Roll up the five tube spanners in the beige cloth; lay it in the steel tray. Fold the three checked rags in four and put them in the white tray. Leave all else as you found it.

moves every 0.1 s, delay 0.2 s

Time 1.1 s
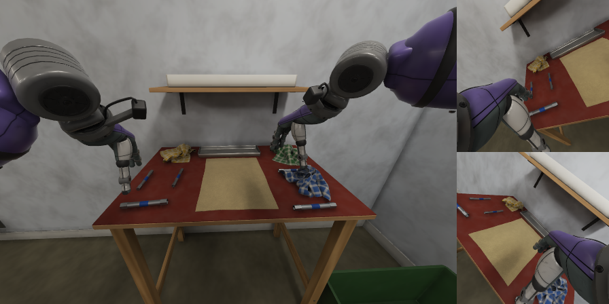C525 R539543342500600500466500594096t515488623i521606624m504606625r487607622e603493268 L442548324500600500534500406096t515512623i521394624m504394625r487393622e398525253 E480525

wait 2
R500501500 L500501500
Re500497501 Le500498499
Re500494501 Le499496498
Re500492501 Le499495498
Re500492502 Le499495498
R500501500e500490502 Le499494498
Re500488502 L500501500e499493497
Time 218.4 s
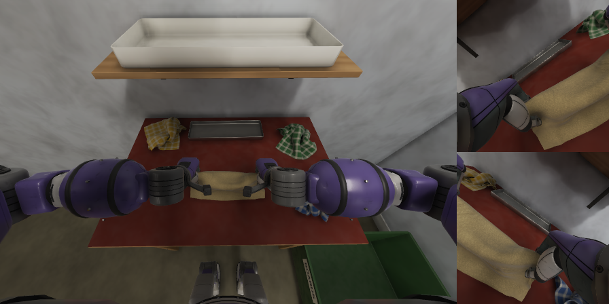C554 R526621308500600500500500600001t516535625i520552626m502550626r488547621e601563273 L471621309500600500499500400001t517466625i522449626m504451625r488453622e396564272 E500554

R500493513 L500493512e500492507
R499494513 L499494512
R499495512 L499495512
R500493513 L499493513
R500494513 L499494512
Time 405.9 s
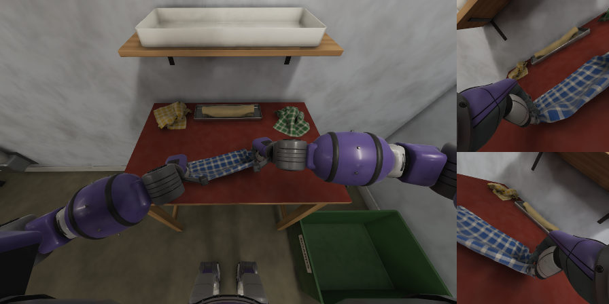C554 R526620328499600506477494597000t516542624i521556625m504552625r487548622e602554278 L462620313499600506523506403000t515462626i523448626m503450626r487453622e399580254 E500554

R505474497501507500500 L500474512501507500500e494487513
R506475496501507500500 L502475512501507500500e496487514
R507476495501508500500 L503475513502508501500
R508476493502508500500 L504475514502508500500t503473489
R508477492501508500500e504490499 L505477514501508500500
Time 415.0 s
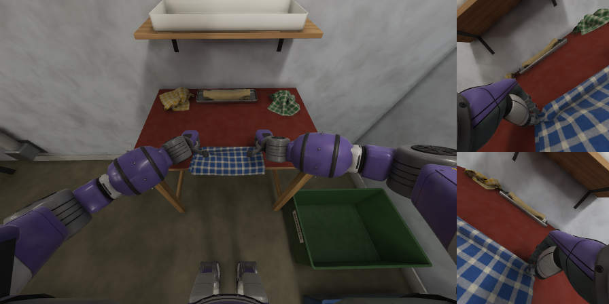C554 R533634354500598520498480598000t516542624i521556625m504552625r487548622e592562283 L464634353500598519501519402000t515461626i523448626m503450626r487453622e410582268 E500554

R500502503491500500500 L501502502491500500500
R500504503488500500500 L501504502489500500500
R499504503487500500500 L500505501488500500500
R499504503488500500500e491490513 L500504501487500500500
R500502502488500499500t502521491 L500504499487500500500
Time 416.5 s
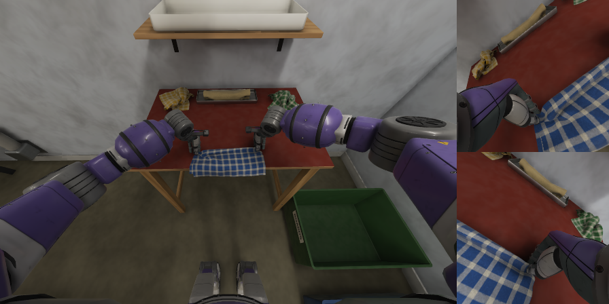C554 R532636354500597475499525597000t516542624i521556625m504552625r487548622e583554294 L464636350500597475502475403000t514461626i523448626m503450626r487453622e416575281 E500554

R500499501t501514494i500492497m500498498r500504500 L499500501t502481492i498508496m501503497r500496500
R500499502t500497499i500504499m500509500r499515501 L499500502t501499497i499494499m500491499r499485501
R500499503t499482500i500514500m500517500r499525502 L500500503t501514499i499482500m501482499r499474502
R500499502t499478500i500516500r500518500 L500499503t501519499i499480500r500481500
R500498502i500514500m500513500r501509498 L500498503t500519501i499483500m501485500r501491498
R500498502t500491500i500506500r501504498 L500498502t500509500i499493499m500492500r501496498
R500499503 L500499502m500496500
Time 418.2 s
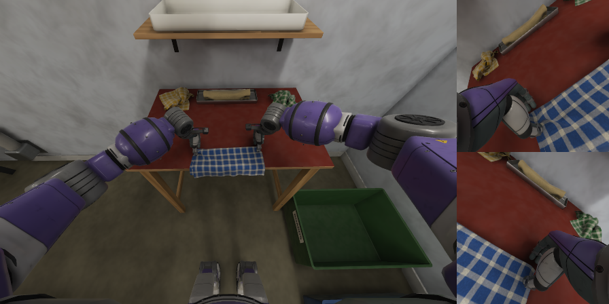C554 R532635356500597475499525597036t515521624i521573625m504572625r487573621e582554294 L464635352500597475502475403036t515478624i521428625m504427625r488427621e416575281 E500554

R500480504506500500500 L499481505506500500500
R500478505507500500500 L499478506507500500500
R500479505506500500500e508489499 L499478506507500500500
R500483504505500500500 L500482505505500500500
R500488502504500500500 L499488504504500500500
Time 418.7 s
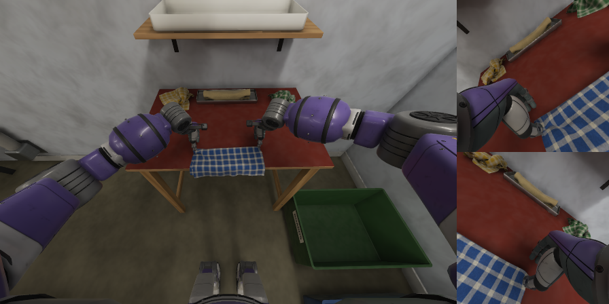C554 R532628358500599483499517599036t515522624i521573625m504572625r487573621e586551293 L464628354500598483502483402036t515478624i521428625m504427625r488427621e414573281 E500554

R500494501 L500494502
hold
hold
hold
R494499500500498500500t500502500i500499500r500499500 L497499495503500500500t500506500i500494501m500494500r500494500
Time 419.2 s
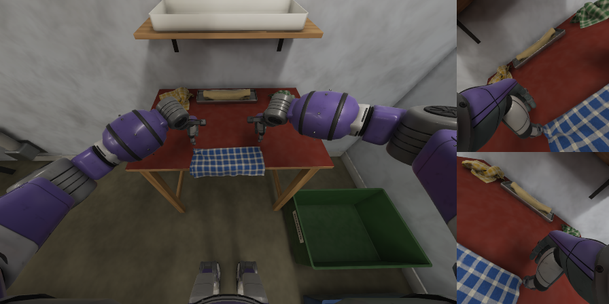C554 R532621360500600490499510599036t515522624i521573625m504572625r487573621e588548293 L464621356500600490502490401036t515478624i521428625m504427625r488427621e412572281 E500554

R488499499501496500500t501509499i500495500m500498500 L494497489506500500500t500507500i500493501m500493500r500493500
R481498499501493501500t500502500i500499500m500499500 L491496482510501500500i500494500
R476498498501490501500t500498500 L489495477513501500500e473500472
R474497498501490500500 L487494475515500500500
R473497498502490500500 L487494474515500500500
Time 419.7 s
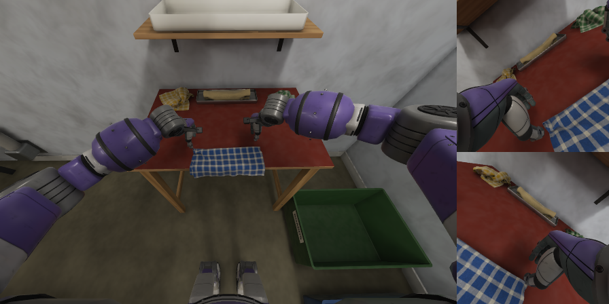C554 R528621360500600491493509599029t516527624i521570625m504571625r487572621e586549294 L462620352500600498501498400048t515484624i521422626m504421625r487421621e407573276 E500554

R472498498502489500500 L488496474515501500500
R473498498502489500500e488498507 L490497475514501501500
R474498498501490501500 L494500477514500500500
R474498498501490501500 L498505478515500500500
R473499497501490501500 L502509479515500500500
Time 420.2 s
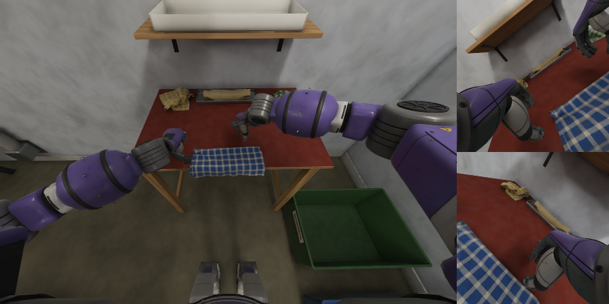C554 R514619359502600494474506596034t515522624i521572625m504571625r487572621e580549297 L455617340500597525500525403049t515485624i521421625m504421625r487420621e394572259 E500554

R471499496502490501500 L505511479515500500500
R471500495502490501500 L506512479515500500500e504512476
R471501496501490500500 L506513479515500500500
R472502496501490500500 L506512480515500500500
R472501495501490501500e482499505 L506512480515500501500
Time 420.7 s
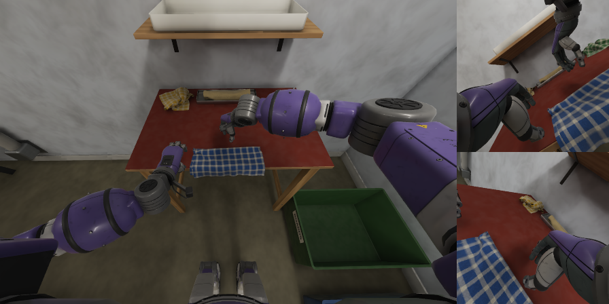C554 R498619357501600497455503589034t515522624i521572625m504571625r487572621e573550300 L457621329500585552500552415049t515485624i521421625m504421625r487420621e393577244 E500554

R472501495501490501500e483498505 L506512481515500501500
R472500496501490501500 L506513481515500500500
R471503495501489501500 L506516484515500500500
R471502495501490501500 L506517489516500500500
R472505495501490501500 L507519491515500500500
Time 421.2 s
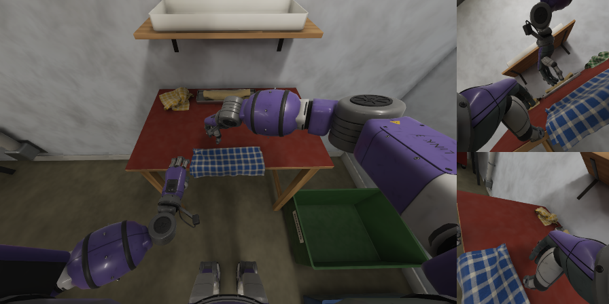C554 R483619355501600499440502580034t515522624i521572625m504571625r487572621e563550303 L460627319500568573500573432049t515485624i521421625m504421625r487420621e398584233 E500554

R474508496501490500500 L506520493515500500500
R475510496501490500500 L506521495515500501500
R475512496500491500500 L506521495514500501500
R480511496500493500500 L506517496512500500500
R486508497500495501500e485501499 L504512497508500500500
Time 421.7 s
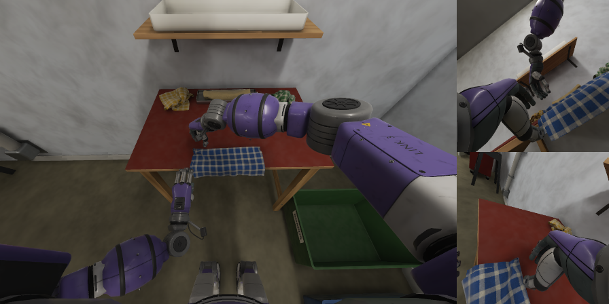C554 R469623353500600500426500567034t515522624i521572625m504571625r487572621e552552304 L463637316500546589500589454049t515485624i521421625m504421625r487420621e409592231 E500554

R493504499500497501500e492499500 L502506499504500500500
L500502500
R500501500500500500500
hold
R500500500
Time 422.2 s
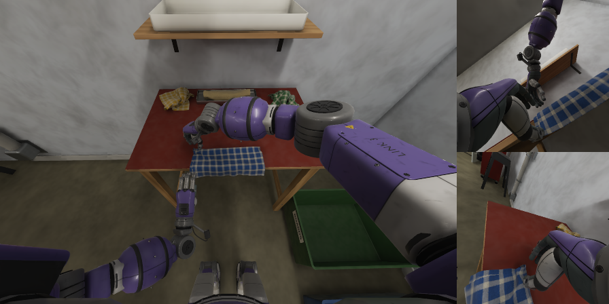C554 R464626352500600500422500562034t515522624i521572625m504571625r487572621e545553304 L464641315500536593500593464049t515485624i521421625m504421625r487420621e417597233 E500554

R500505500
R500510499
R499517499
R499521499
R500519499
R500514500
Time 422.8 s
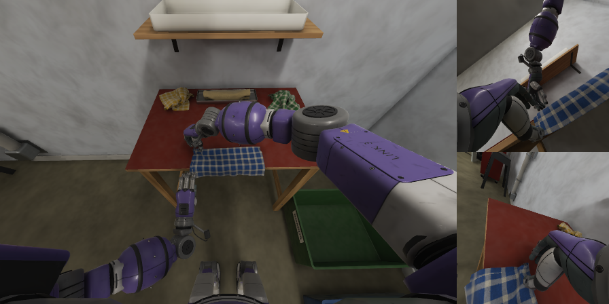C554 R464631351500600500422500562034t515522624i521572625m504571625r487572621e544556303 L464641315500537593500593463049t515485624i521421625m504421625r487420621e416597233 E500554

hold
R500503500
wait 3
Ri500499500m500499500r500499500
R501500499t500504500i500495500m500495500r500495500
hold
